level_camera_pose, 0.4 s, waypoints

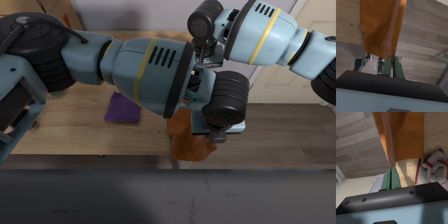R 117 429 394, 12 99 -2, -99 12 0, 2. L 122 430 190, 12 99 12, 99 -12 -2, 7. Base. Head 0 58. Camera 1336, 0 85 53, 100 0 0
R529607349512599498401512500002 L530607298512599512599488498007 B500500500 E500500

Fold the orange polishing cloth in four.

R530608349513599498401513500000 L531608298512598512599488498007
